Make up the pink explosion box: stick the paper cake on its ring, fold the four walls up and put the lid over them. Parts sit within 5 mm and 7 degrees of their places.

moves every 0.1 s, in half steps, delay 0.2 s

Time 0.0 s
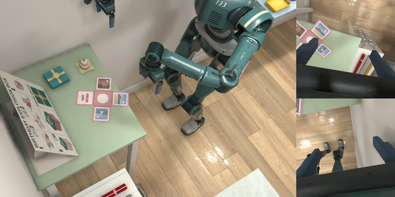C560 R470817548501600500444500583110e534724537 L523806448500600501556501417110e594769430

hold
B502502500
B508506501
B516512503
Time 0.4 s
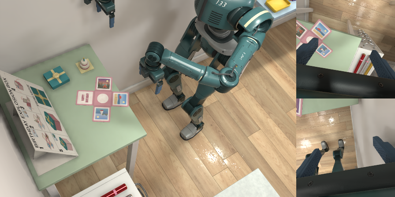C560 R470817548501600500444500583110e534724537 L523806448500600500556501417110e594769430

B524517504
B531523504
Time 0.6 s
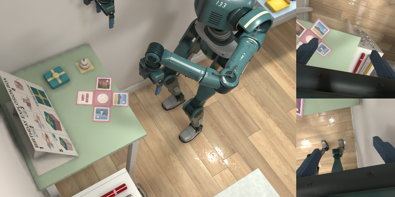C560 R468817542501600500443500582110e533724533 L522806443499600500557501418110e594769426

B538527505
B542531506
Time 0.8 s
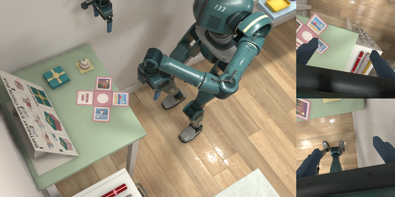C560 R466817535501600500443500582110e530724525 L520806436499600500557501418110e592769419

B546534507
B547535507
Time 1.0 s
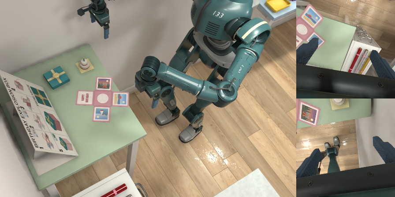C560 R462817523501600500442500581110e527724513 L517806425499600500558501419110e589769408

B548535507
B547535507
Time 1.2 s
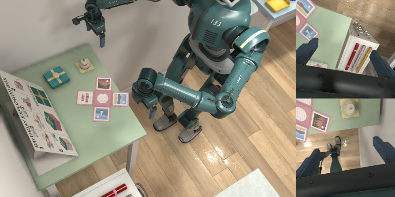C560 R457817505501600500441500581110e523724500 L514806408500600501559501419110e586769395

B546534507
B543532506
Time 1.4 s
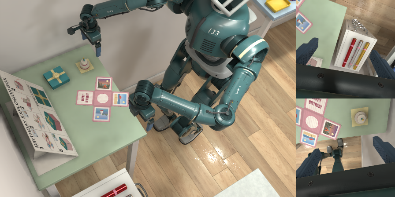C560 R454817495501600500440500580110e519724487 L511806398500600501560501420110e584769383

B538528505
B532524505
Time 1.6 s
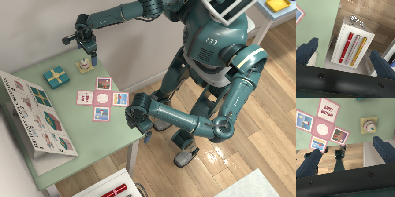C560 R451817482501600500439500580110e516724474 L509806385500600501560501420110e581769371

B525519504
B518513503
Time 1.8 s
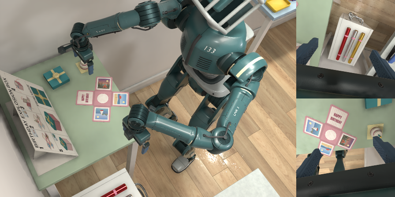C560 R448817472501600500439500579110e513724465 L507806376500600501561501421110e580769362

B511507501
hold
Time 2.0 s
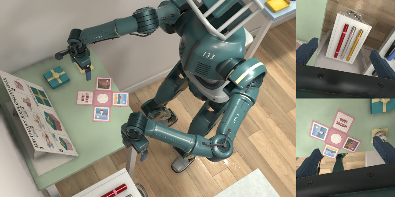C560 R447817466501600501438500579110e512724460 L506806370500600501561501421110e579769357

hold
hold
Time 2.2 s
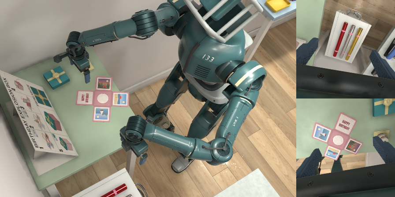C560 R446817465501600501438500579110e511724458 L506806369500600501561501421110e578769356

hold
hold
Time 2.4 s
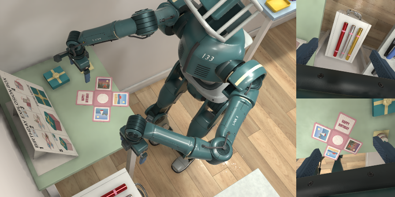C560 R446817466501600500438500579110e512724459 L506806370499600500561501421110e578769356

R500502500 L500502500
R500510500e500510500 L500510500e500510500
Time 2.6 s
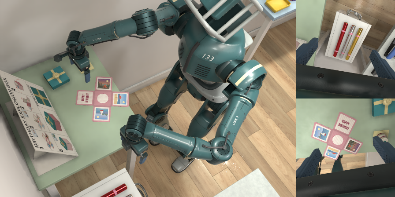C560 R446817466501600500438500579110e512724459 L506806370500600501561501421110e578769356

R500524500e500524500 L500524500e500524500
R500536500e500536500 L500536500e500536500
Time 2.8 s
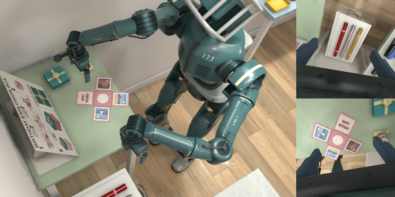C560 R446817466501600500439500579110e511725459 L506807370499600500561501421110e578769356

R500546500e499542498 L500546500e500544500
R500548500e497544499 L500548500e502544499
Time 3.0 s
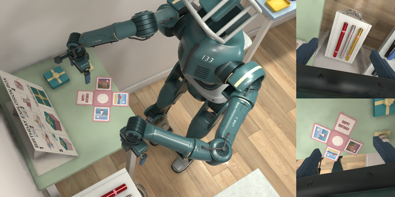C560 R446822466501600500438500579110e511729459 L506811370500600501561501421110e578773356

R500546500e497544499 L500548500e502544499
R500542500e500542500 L500542500e500540500
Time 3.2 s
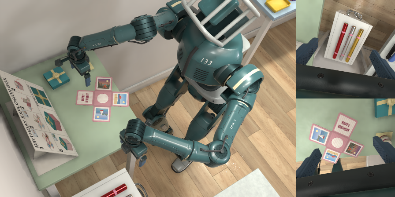C560 R446827466501600500438500579110e511734458 L506817370500600501561501421110e578778356

R500540500e500542500 L500540500e500542500
R500540500e500542500 L500540500e500542500
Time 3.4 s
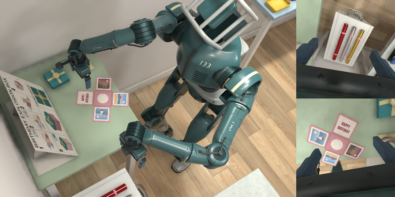C560 R446832466501600500438500579110e511739458 L506821370500600501561501421110e579783356

R500542500e500542500 L500544500e500542500
R500542500e500542500 L500542500e500540500
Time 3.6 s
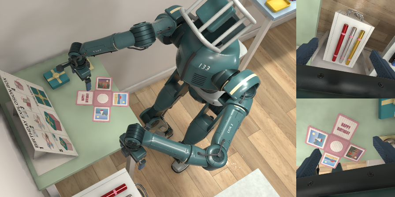C560 R446837466501600500438500579110e511743458 L506827370500600501561501421110e579788356

R500542500e500542500 L500540500e500542500
R500540500e500540500 L500538500e500542500
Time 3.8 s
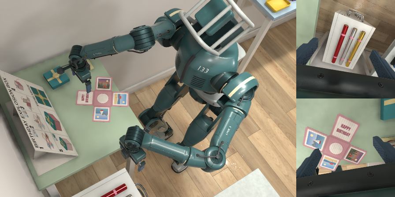C560 R446842466501600500438500579110e511748458 L506832370500600501561501421110e579792356

R500540500e500540500 L500540500e500540500
R500538500e500540500 L500540500e500540500
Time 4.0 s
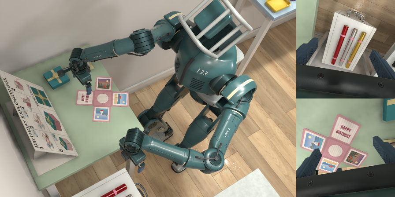C560 R446845466501600500438500579110e511752458 L506835370499600501561501421110e578797356

R500532500e503536501 L500532500e500536500
R500520500e504528502 L500522500e498528501
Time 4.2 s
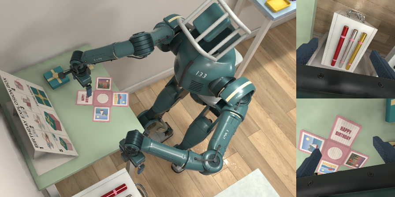C560 R446850466501600500439500579110e511757458 L506839370500600501561501421110e578801356

R500508500
hold
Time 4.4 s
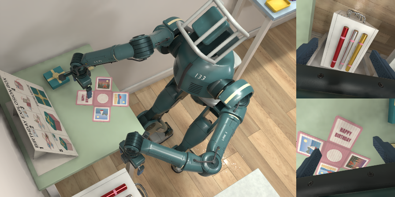C560 R446852466501600500439500579110e511760459 L506842370500600501561501421110e578804356

hold
hold
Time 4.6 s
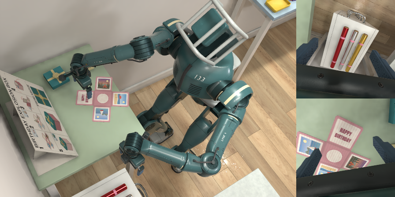C560 R446852466501600500439500579110e512760459 L506842370499600501561501421110e578804356

hold
R500498519498496501480 L487506528507490496500
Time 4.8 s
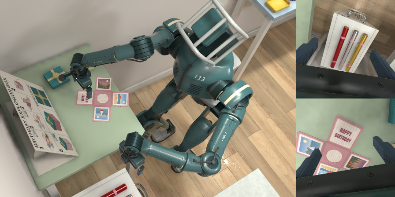C560 R446852466501600500438500579110e512760459 L506842370500600501561501421110e578804356

R499492539496492505500 L470512557516480492500e460494523
R499488553493490507500 L462514574520476490500e453492530
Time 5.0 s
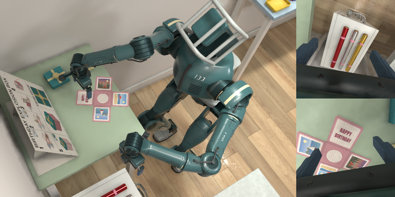C560 R446852468500600499437500578100e511759459 L504843374502600504565502424110e577805357

R499486560491488508500 L461514576521474489500
R498486563493488507500 L459516579522474490500
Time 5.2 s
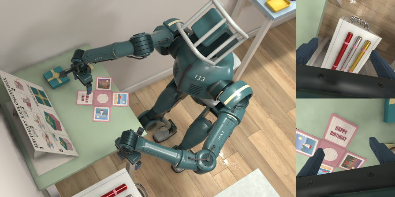C560 R446851473498600497435501576090e511756463 L501844380504599510570504429110e571804360

R498488566493488507500 L459516579522474490500
R499488565493488507500 L459514579524474489500
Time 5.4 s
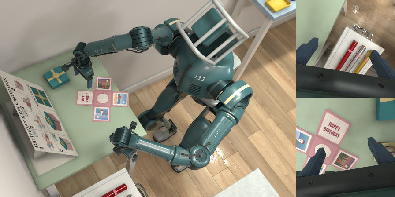C560 R446849479495600494431501572090e509752467 L496845388507598519577507437110e566805365

R499490565493488507500 L459514579524474489500
R499494565493488507500e483486540 L457514578522474490500
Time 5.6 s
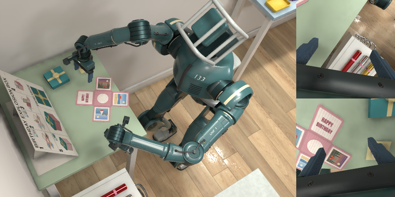C560 R446848487493599490428502569090e508748473 L492847397509595529584509446110e560807370

R499496565491486508500e481496529 L457514578520474490500
R499498565493486507500 L457514578521472489500
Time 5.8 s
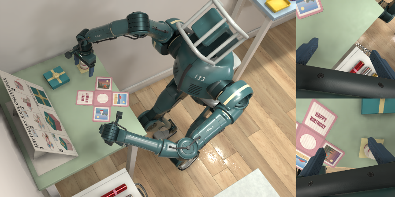C560 R446847494491599486424502566090e506746478 L487849406509592538589509455110e556809375

R499498568493488507500 L456514579522472490500
R500500567491488508500 L456514579522474490500
